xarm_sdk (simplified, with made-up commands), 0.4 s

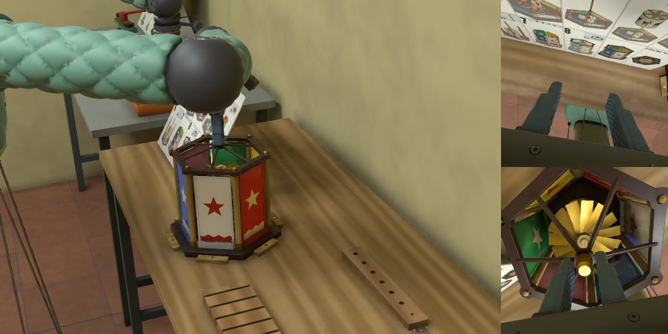R 619 -148 250, 0 0 -100, -40 -92 0, 25. L 607 224 272, 0 0 -100, 0 -100 0, 50. Base. Camera 192 -1670 920, 28 86 -43, 94 -33 -4
right.set_servo_cartesian([619.0, -147.5, 249.8, 179.9, -0.2, -23.7])
right.set_gripper_position(193)
left.set_servo_cartesian([606.5, 224.4, 271.9, 180.0, 0.2, -0.2])
left.set_gripper_position(389)
base.move(0.0, 0.0, 0.0)

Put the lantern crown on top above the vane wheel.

right.set_servo_cartesian([619.2, -147.2, 255.7, 179.9, -0.2, -23.7])
right.set_gripper_position(291)
left.set_servo_cartesian([606.5, 224.3, 271.9, 180.0, 0.2, -0.2])
